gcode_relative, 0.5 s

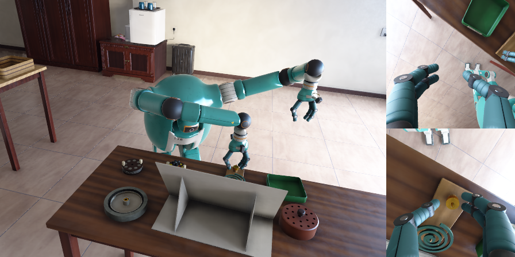R 452 146 862, 0 -1 -100, -1 100 -1, 41, tips 0 -30 145, 12 28 147, -12 28 147. L 443 451 1080, 0 0 -100, 0 -100 0, 45, tips 0 32 145, 12 -30 147, -12 -30 147. Base. Camera 1423 -394 1633, -83 28 -47, 29 96 6

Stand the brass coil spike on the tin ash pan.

T1 G91 G1 X-0.2 Y0.1 Z-2.2 A0.0 B0.0 C0.0 S4.4
T1 M100 (thumb) 0.0 10.9 -2.6
T1 M100 (index) 0.0 -9.0 -2.4
T1 M100 (middle) 0.0 -9.3 -2.1
T2 G91 G1 X0.0 Y0.0 Z0.0 A0.0 B0.0 C0.0 S45.8
